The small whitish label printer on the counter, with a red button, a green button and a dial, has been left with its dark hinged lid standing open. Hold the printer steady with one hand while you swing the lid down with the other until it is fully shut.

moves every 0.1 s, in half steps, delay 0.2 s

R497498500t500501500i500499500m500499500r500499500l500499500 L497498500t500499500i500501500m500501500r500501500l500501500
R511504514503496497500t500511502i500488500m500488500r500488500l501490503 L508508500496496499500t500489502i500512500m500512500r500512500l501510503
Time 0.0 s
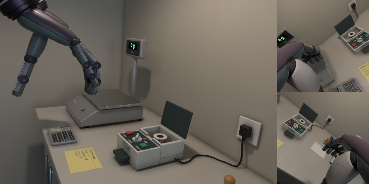C514 R463526362500600500588500548114t515476637i521609641m504609641r487610636l472611618e362475300 L430519465500600500412500452114t515524637i521391641m504391641r487390636l472389618e313474444

R532512536504488493500t500513502l501488502 L525526500492490497500t500487502l500512502
R555522563509480489500t500516501i500489500m500488500r500488500l500486501 L544546502486482494500t500486501i500511500m500512500r500512500l500513501
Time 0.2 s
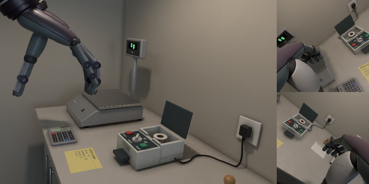C514 R463526363500600501588500548114t515477638i521608641m504608641r487609636l472609619e362475300 L430519465500600500412500452114t515523638i521392641m504392640r487391636l472391619e313474444

R573530582512476486500t500513500i500488500m500488500r500488500l500489500 L559558504483476494500t500494500m500505500r500505500l500504500
R583534592514476483500t500512500i500488500m500488500r500488500l500489500 L566566505479472493500t500496500i500505500m500505500r500505500l500504500
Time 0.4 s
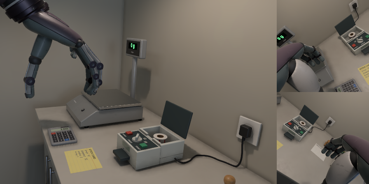C514 R468528367503600503585496553091t515490640i521596641m504597641r487597636l473597621e367475302 L433522465502600496415499448092t515510640i521403641m504403641r488403636l472403621e316474445

R586536595516476482500t500505500i500489500m500489500r500489500l500496500 L568566504479472493500t500499500i500500499m500501500r500504500l500502500
R587536596516478482500t500504500i500495500m500495500r500495500l500496500 L568568504478472491500t500491501i500503500m500502500
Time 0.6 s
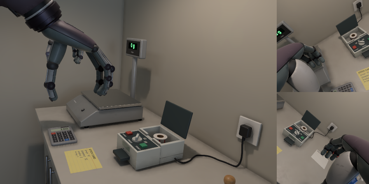C514 R473530373505600506582492557078t515497640i521590641m504590641r488590636l473591621e370474303 L437526465503600492418498443087t515508639i521406641m504406641r488405636l472404621e319474445

R587534596517480483500t500503500m500499500r500497500l500497500 L566568503479472493500t500499500i500501500m500501500
R587534596517484483500t500514500i500494499m500498499 L566568503479472493500t500494501i500505501m500503500
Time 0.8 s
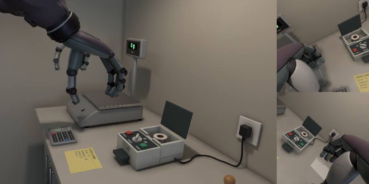C514 R481533381510599510577486562067t515501640i521583641m504583641r488583636l473587621e377474307 L444532465506599486423495437084t515506640i521407640m504407641r488408636l472407621e324475447

R587536596519486482500t500503501i500497500m500498500 L568568501479472493500t500504499i500501500m500502500
R587536596519488482500t500509500i500493499m500495499 L566568503479470490500
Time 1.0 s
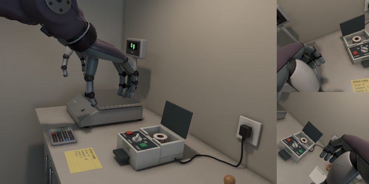C514 R490536392514598517572478566060t515506640i521581640m504582640r488582636l473585621e389476314 L451539465510597479429492430078t515503640i521409641m504409641r488409636l472407621e333477448

R586536595519490482500t500493499i500503500m500500501 L566570503479470490500
R587534596517494483500t500493499m500501500 L566568503479472490500
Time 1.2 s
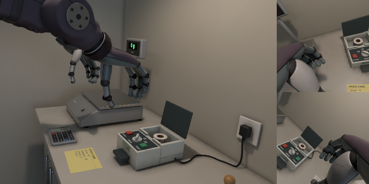C514 R498539400518596522568472568054t515510640i521577640m504580640r488582636l473584621e396478319 L457545465514595474435489424080t515505639i521410641m504410641r488409636l472407621e338479449

R587536596517496483500 L568570501479472493500
R586536598517498483500 L568570501479472493500
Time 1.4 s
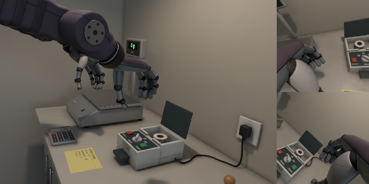C514 R504542407521594526566467568057t515507640i521579640m504580641r488582636l473584621e400479321 L462549465518594470440486421081t515506639i521410641m504410641r488409636l472407621e341480449

R586536598517500483500 L566570503479472493500
R586536598517504481500 L566568503478472491500
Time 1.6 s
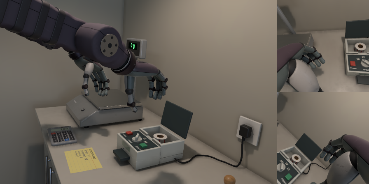C514 R512545415524592530563461567063t515503639i521581640m504581640r488582636l473584621e407483327 L468555465522591466446482417081t515506639i521410641m504410641r488409636l472407621e347483450

R586534598517506481500 L566568503478470491500
R580532595516508482500 L564566503480472491500
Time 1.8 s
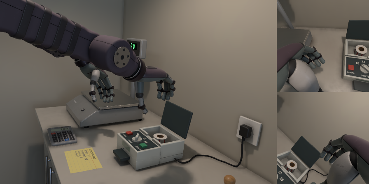C514 R519548423528589535562455565063t515503639i521581640m504581640r488582636l473584621e414487332 L474561465527589462453478415081t515506639i521410641m504410641r488409636l472407621e353486450

R575530586514508483500 L557560501482474493500
R561524572510508485500 L547550499486480494500
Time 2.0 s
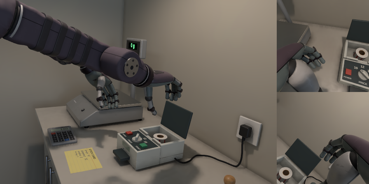C514 R527551432533586538560449562064t515503639i521581640m504581640r488582636l473584621e419492340 L480567465532585459460473413081t515506639i521410641m504410641r488409636l472407621e358489450

R546518556509508486500 L535536499489484494500
R529508536 L521522499493490496500
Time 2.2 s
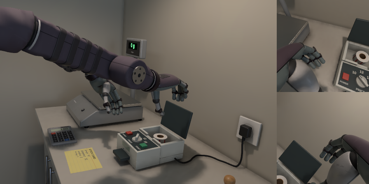C514 R534553439538583541559445558064t515503639i521581640m504581640r488582636l473584621e423498348 L485572465537583457465469411081t515506639i521410641m504410641r488409636l472407621e364493450

R512502519 L510510499
hold
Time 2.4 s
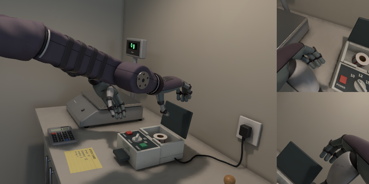C514 R538555444542581541559441556064t515503639i521581640m504581640r488582636l473584621e426503357 L489575465540580456469467411081t515506639i521410641m504410641r488409636l472407621e368496449

L499500499
hold
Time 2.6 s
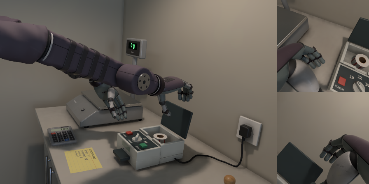C514 R539555445543580542558440555064t515503639i521581640m504581640r488582636l473584621e426504358 L490576465541580456470466411081t515506639i521410641m504410641r488409636l472407621e368496449

hold
hold
hold
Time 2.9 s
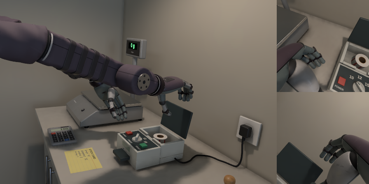C514 R539555445543580542558440555064t515503639i521581640m504581640r488582636l473584621e426504358 L490576465541580456470466411081t515506639i521410641m504410641r488409636l472407621e369496449

L496498499
R496498499 L496496499
hold
R496496499
hold
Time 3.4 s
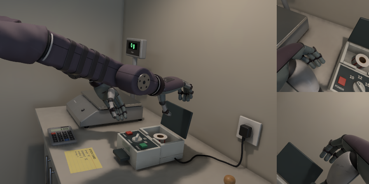C514 R539555445543580542558440555064t515503639i521581640m504581640r488582636l473584621e426504358 L489576465541580456470466411081t515506639i521410641m504410641r488409636l472407621e369496449

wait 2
R514504512501500499500t500505500i500493500m500493500r500493500l500493500 L504516490497496500500t500494500i500507500m500507500r500507500l500507500
R532512525503498497500t500510500i500488500m500488500r500488500l500489500 L512536483496492499500i500510500m500510500r500510500l500510500
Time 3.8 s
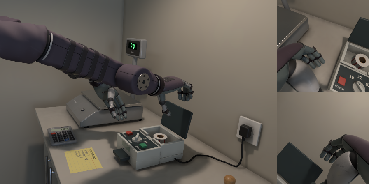C514 R539555445543580542558440555064t515503639i521581640m504581640r488582636l473584621e426504358 L489576465541580456470466411081t515506639i521410641m504410641r488409636l472407621e368496449

R546524536503498497500t500510500i500489500m500489500r500489500l500489500 L520554475493490498500t500495500i500505500m500505500r500505500l500504500e531526492
R552534536504498496500t500507500i500496500m500495500r500495500l500495500 L523560472492490497500t500496500i500504500m500504500r500504500l500503500
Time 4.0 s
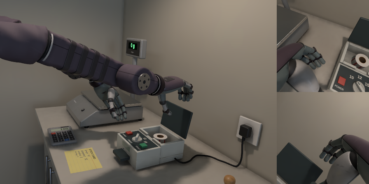C514 R540555446543580542558440555056t515506639i521577640m504576640r488577636l473580621e426505359 L490577464541580456471466411073t515502639i521414641m504414641r488413636l472411621e369496449

R543544533504500493500t500496500m500501500r500498500l500498500 L525558471492488497500m500502500r500502500
R535554525504500493500t499500500i500497500m500499500 L526556469492488497500t500500501i500501500m500501500
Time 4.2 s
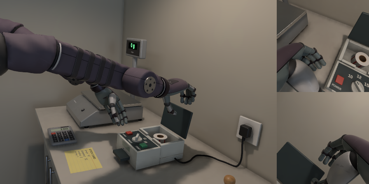C514 R544558449543579543557439555042t515513639i521569640m504569640r488570636l473573621e429510360 L492582462543579456473464411067t515500639i521418641m504418641r488417636l472414621e371498448

R521552516t499500500i500498500m500499500 L523546472493490498500t500496501i500503500m500502500
R511542509503498497500t500502500 L517536481494492497500t500499500i500501500m500501500
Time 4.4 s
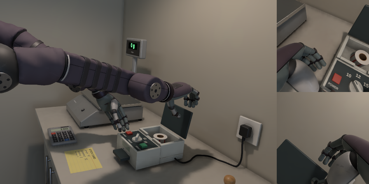C514 R549563453545578544556437554044t515511639i521569640m504570640r488569636l473572621e434521364 L495588459546577455477461411063t515498640i521420641m504420641r488419636l473416621e376501446

R501526504t500499500 L510518487t500494500i500504500m500502500
Rt501505500i500497500m500499500 Lt499500500i500499500m500499500
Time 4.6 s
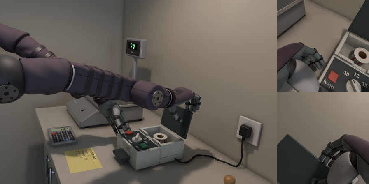C514 R551566453545577544555437554041t515513639i521568640m504568640r488569636l473572621e435523365 L497591458547576455478460411060t515496640i521421641m504421641r488419636l473416621e377503445

R497502497501500499500t500503500i500501500m500500501 Lt499499500i501500500
R499500499t500505500i500499500m500499500
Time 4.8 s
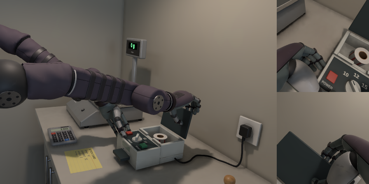C514 R551568454545577545555436554041t515512639i521568640m504568640r488569636l473572621e436526365 L497592457548575455480459411061t516497640i521420641m504421641r488419636l473416621e378504444

Rt499500500i500502500m500501500 L499504493t498499500i501502500
Rt500499500i500501500 L499504493t498498500
